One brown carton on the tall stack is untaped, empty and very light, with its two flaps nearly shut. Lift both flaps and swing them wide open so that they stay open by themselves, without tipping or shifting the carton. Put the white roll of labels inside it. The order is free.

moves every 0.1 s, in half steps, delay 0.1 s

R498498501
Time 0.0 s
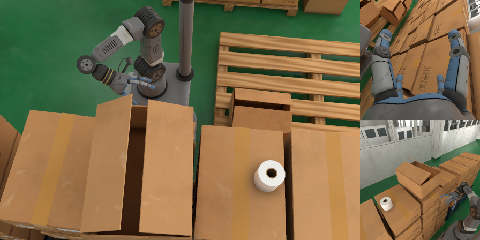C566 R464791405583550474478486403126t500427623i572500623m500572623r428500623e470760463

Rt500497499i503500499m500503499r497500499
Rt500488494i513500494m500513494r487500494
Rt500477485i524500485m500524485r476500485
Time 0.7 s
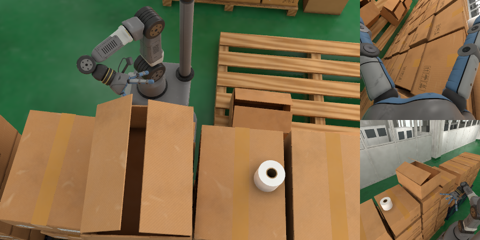C566 R464791405583550474478486403126t500398603i601500604m500601604r399500604e470760463

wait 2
R498496501
R498488501e500490500
R498476501e500476500
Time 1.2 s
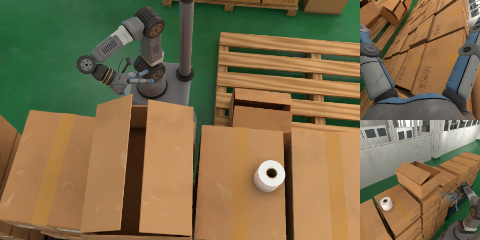C566 R464791405583550474478486403126t500396599i602500603m500602603r398500603e470760463

R500466500e500464500
R500458500e500460500
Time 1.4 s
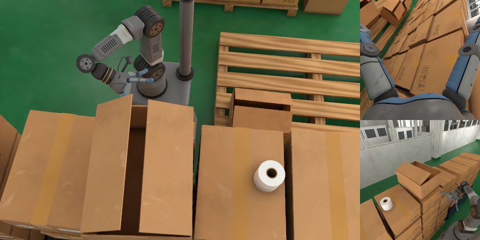C566 R464788405583550474478486403126t500396599i602500603m500602603r398500603e470757463

R498450501e500458500
R499448503e500458500
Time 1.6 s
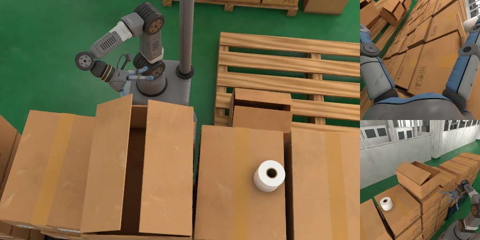C566 R464784405583550474478486403126t500396599i602500603m500602603r398500603e470753463

R499454503e500458500
R498458501e500458500
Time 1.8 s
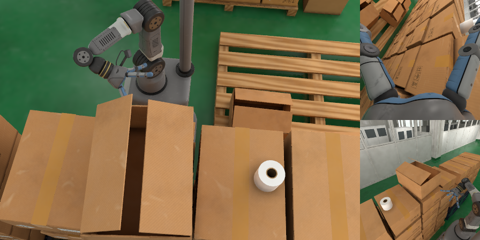C566 R464778405583550474478486403126t500396599i602500603m500602603r398500603e470749463

R498458501e500458500
R498458501e500458500
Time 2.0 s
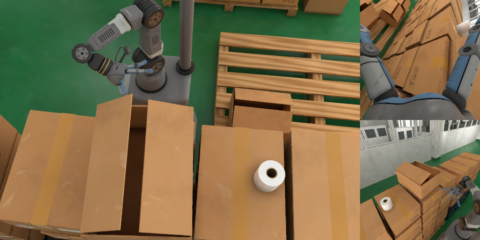C566 R464774405583550474478486403126t500396599i602500603m500602603r398500603e470744463

R498460501e500458500
R498458501e500458500
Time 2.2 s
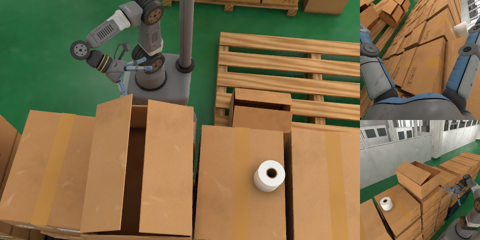C566 R464769405583550474478486403126t500396599i602500603m500602603r398500603e470740463

R498456501e500458500
R498456501e500458500
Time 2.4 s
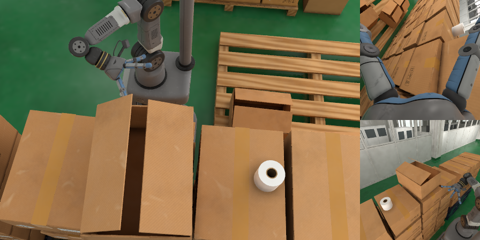C566 R464765405583550474478486403126t500396599i602500603m500602603r398500603e470735463

R498460501e500458500
R498460501e500458500
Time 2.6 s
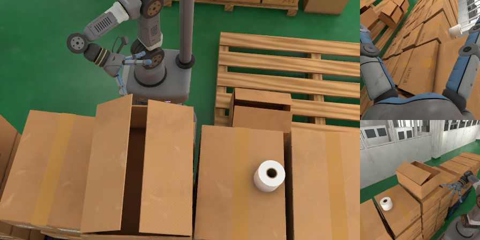C566 R464760405583550474478486403126t500396599i602500603m500602603r398500603e470731463

R498456501e500458500
R500456500e500458500
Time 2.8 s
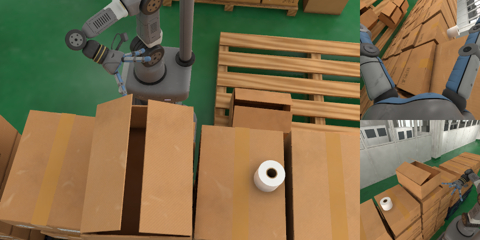C566 R464756405583550474478486403126t500396599i602500603m500602603r398500603e470726463

R500458500e500458500
R498460501e500458500
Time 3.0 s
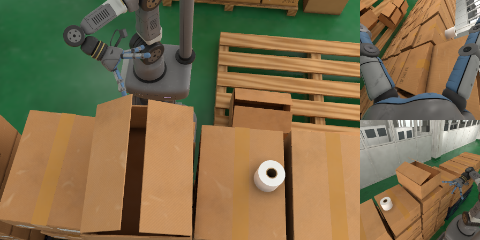C566 R464751405583550474478486403126t500396599i602500603m500602603r398500603e470722463

R498460501e500458500
R498462501e500458500
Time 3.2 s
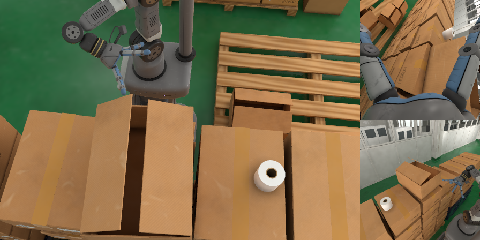C566 R464747405583550474478486403126t500396599i602500603m500602603r398500603e470717463

R498468501e500458500
R498480501e500468500
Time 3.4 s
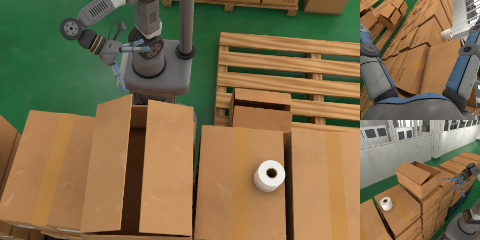C566 R464742405583550474478486403126t500396599i602500603m500602603r398500603e470713463

R498492501
R498498501
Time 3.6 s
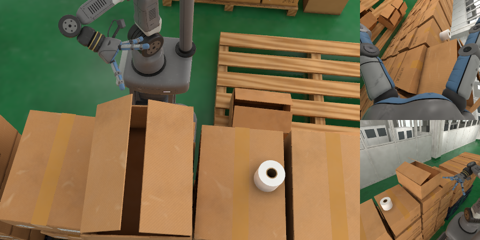C566 R464740405583550474478486403126t500396599i602500603m500602603r398500603e470709463

hold
hold
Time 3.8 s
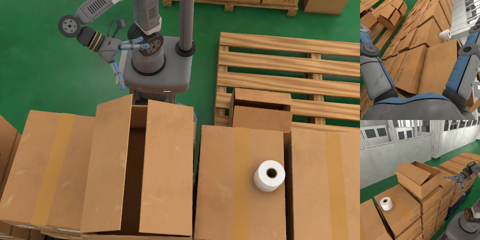C566 R464740405583550474478486403126t500396599i602500603m500602603r398500603e469708463

hold
R506500499488494512500
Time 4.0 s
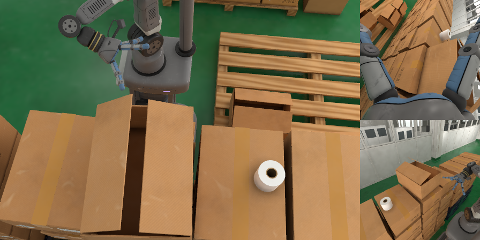C566 R464740405583550474478486403126t500396599i602500603m500602603r398500603e469709463

R514504496478488525500
R519506493468482536500
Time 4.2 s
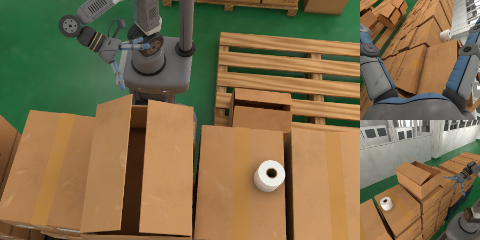C566 R465741405581552474480483404126t500396599i602500603m500602603r398500603e470709463

R520506490464478541500
R516504488464474545500
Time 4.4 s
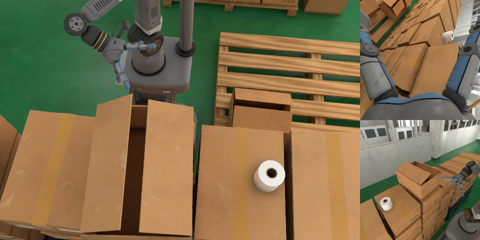C566 R467742404576559472489470405126t500396599i602500603m500602603r398500603e472709466

R513502487466472547500
R510500489466470547500
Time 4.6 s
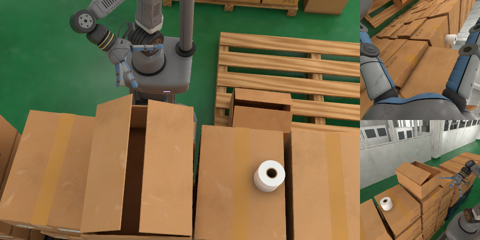C566 R469743402568568471504457410126t500396599i602500603m500602603r398500603e474710470

R507498493464470545500
R507498496466468544500
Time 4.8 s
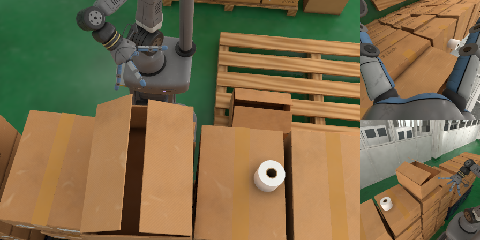C566 R470744401558575469523449417126t500396599i602500603m500602603r398500603e475711473

R504498500467468546500
R501498502470468547500
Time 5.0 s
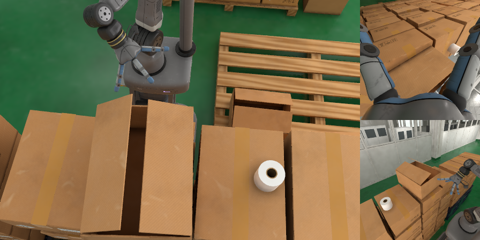C566 R470744400549580466541444428126t500396599i602500603m500602603r398500603e475712477

R498498501471468548500
R496500500473466547500
